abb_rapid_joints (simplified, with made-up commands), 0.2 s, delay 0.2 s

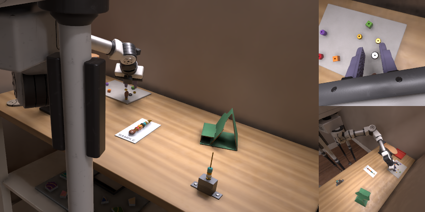R joints -43 99 110 91 121 53 -74, 927 29 58, 61 11 -78, 18 -98 -1, 29. Torso joints 624. Base. Camera -351 -400 572, 89 20 -41, 26 -96 9
MoveAbsJ [-42.9,98.9,109.7,90.9,120.6,53.4,-74.4], v10, fine, tool0;
g_MoveTo 29.1;
Set_torso [624.1];
Set_base [0.0,0.0,0.0];

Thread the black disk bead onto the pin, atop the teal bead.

MoveAbsJ [-42.8,97.9,110.4,90.7,122.3,53.0,-75.3], v20, fine, tool0;
